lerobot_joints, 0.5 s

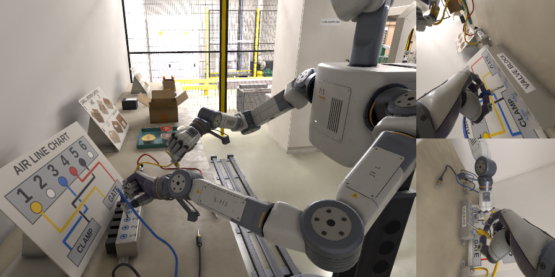R joints 38 40 -41 112 47 -42 -25, 607 -98 139, 65 11 -75, 29 88 38, 3, tips 22 33 106, 21 57 109, 6 45 63, -10 43 56, -22 42 51. L joints 58 28 -68 80 29 -23 -42, 753 69 105, 92 10 -39, -10 99 3, 0, tips 19 -38 105, 19 -62 107, 6 -45 63, -10 -43 56, -22 -42 51. Torso joints 720. Base. Camera 595 703 525, -13 -93 -35, -99 14 -1
{"right_j1.pos": 37.7, "right_j2.pos": 40.4, "right_j3.pos": -41.4, "right_j4.pos": 111.6, "right_j5.pos": 46.6, "right_j6.pos": -41.9, "right_j7.pos": -25.4, "right_grip.pos": 3, "right_thumb_x.pos": 21.8, "right_thumb_y.pos": 33.3, "right_thumb_z.pos": 106.4, "right_index_x.pos": 21.2, "right_index_y.pos": 56.8, "right_index_z.pos": 109.2, "right_middle_x.pos": 6.3, "right_middle_y.pos": 44.8, "right_middle_z.pos": 62.8, "right_ring_x.pos": -10.4, "right_ring_y.pos": 42.9, "right_ring_z.pos": 55.7, "right_little_x.pos": -22.1, "right_little_y.pos": 42.2, "right_little_z.pos": 50.7, "left_j1.pos": 58.2, "left_j2.pos": 28.5, "left_j3.pos": -67.9, "left_j4.pos": 80.1, "left_j5.pos": 28.9, "left_j6.pos": -23.2, "left_j7.pos": -42.1, "left_grip.pos": 0, "left_thumb_x.pos": 18.8, "left_thumb_y.pos": -38.3, "left_thumb_z.pos": 105.3, "left_index_x.pos": 19.0, "left_index_y.pos": -61.7, "left_index_z.pos": 106.9, "left_middle_x.pos": 6.2, "left_middle_y.pos": -44.8, "left_middle_z.pos": 62.8, "left_ring_x.pos": -9.9, "left_ring_y.pos": -43.1, "left_ring_z.pos": 55.6, "left_little_x.pos": -21.9, "left_little_y.pos": -41.5, "left_little_z.pos": 51.2, "t1.pos": 719.9, "forward.pos": 0.0, "left.pos": 0.0, "turn_left.pos": 0.0}

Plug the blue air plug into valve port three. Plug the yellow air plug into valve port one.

{"right_j1.pos": 37.8, "right_j2.pos": 40.4, "right_j3.pos": -41.4, "right_j4.pos": 111.6, "right_j5.pos": 46.7, "right_j6.pos": -41.9, "right_j7.pos": -25.5, "right_grip.pos": 0, "right_thumb_x.pos": 22.1, "right_thumb_y.pos": 43.5, "right_thumb_z.pos": 101.3, "right_index_x.pos": 20.8, "right_index_y.pos": 44.1, "right_index_z.pos": 101.3, "right_middle_x.pos": 6.3, "right_middle_y.pos": 44.8, "right_middle_z.pos": 62.8, "right_ring_x.pos": -10.6, "right_ring_y.pos": 43.0, "right_ring_z.pos": 55.3, "right_little_x.pos": -21.6, "right_little_y.pos": 42.2, "right_little_z.pos": 50.8, "left_j1.pos": 56.9, "left_j2.pos": 28.0, "left_j3.pos": -67.7, "left_j4.pos": 79.3, "left_j5.pos": 27.8, "left_j6.pos": -22.2, "left_j7.pos": -42.0, "left_grip.pos": 0, "left_thumb_x.pos": 20.7, "left_thumb_y.pos": -56.1, "left_thumb_z.pos": 93.2, "left_index_x.pos": 21.6, "left_index_y.pos": -43.3, "left_index_z.pos": 95.6, "left_middle_x.pos": 6.2, "left_middle_y.pos": -44.6, "left_middle_z.pos": 62.9, "left_ring_x.pos": -10.0, "left_ring_y.pos": -43.4, "left_ring_z.pos": 55.4, "left_little_x.pos": -21.5, "left_little_y.pos": -41.5, "left_little_z.pos": 51.2, "t1.pos": 719.9, "forward.pos": 0.0, "left.pos": 0.0, "turn_left.pos": 0.0}
